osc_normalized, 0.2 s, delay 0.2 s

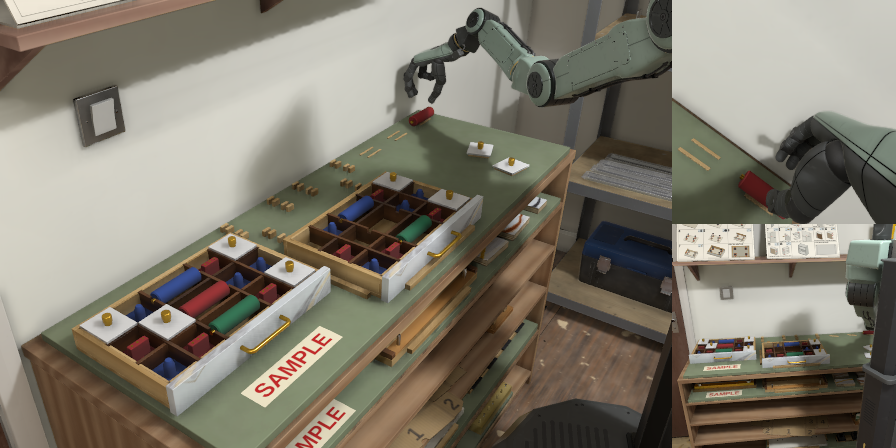R 573 -623 104, 12 -5 -99, 92 -37 13, 41, tips 19 26 148, 31 86 150, 8 87 150, -13 49 80. Base. Camera 392 1222 777, 20 -84 -51, -97 -23 -1

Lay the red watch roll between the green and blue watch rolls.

[0.002, -0.017, -0.057, 0.000, -0.005, 0.001, 0.28, 0.000, 0.000, 0.000, 0.000, 0.000, 0.000, 0.000, 0.000, 0.000, 0.000, 0.000, 0.000, 0.000, 0.000, 0.000]
